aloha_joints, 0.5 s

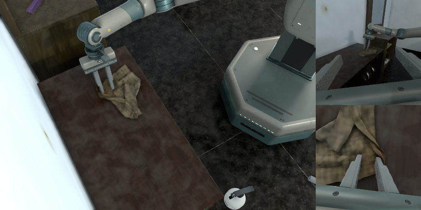R joints 55 54 -34 56 -105 93 -71, 674 -595 528, 16 26 -95, 88 -47 2, 33. L joints 47 41 -22 92 -52 73 -42, 629 176 807, 4 -100 -7, -98 -5 21, 128. Torso joints 349. Camera 1133 -57 1664, -40 -25 -88, -55 83 1
[0.827, 0.723, -0.380, 1.609, -0.902, 1.272, -0.737, 1.00, 0.967, 0.943, -0.589, 0.982, -1.827, 1.619, -1.238, 0.25, 0.349]

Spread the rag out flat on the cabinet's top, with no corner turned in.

[0.828, 0.723, -0.381, 1.608, -0.902, 1.272, -0.736, 1.00, 1.042, 0.892, -0.618, 0.842, -1.862, 1.622, -1.310, 0.46, 0.349]
